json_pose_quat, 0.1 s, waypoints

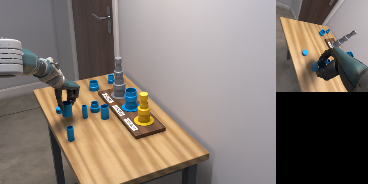R 398 -217 80, -1 1 -100, 90 43 -1, 35, tips 15 20 124, 24 71 126, 6 71 126, -10 43 56, -22 42 51. Base. Camera -140 -1386 796, 54 70 -47, 79 -61 -1
{"arm": {"position": [0.398, -0.217, 0.080], "rotation": [0.006, -0.534, -0.846, 0.000], "gripper": 0.035, "thumb": [0.015, 0.020, 0.124], "index": [0.024, 0.071, 0.126], "middle": [0.006, 0.071, 0.126], "ring": [-0.010, 0.043, 0.056], "little": [-0.022, 0.042, 0.051]}, "base": [0.000, 0.000, 0.000]}

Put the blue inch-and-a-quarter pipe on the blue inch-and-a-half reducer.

{"arm": {"position": [0.423, -0.227, 0.123], "rotation": [0.006, -0.537, -0.844, 0.001], "gripper": 0.020, "thumb": [0.016, 0.031, 0.122], "index": [0.023, 0.065, 0.125], "middle": [0.006, 0.065, 0.124], "ring": [-0.011, 0.043, 0.056], "little": [-0.021, 0.041, 0.052]}}
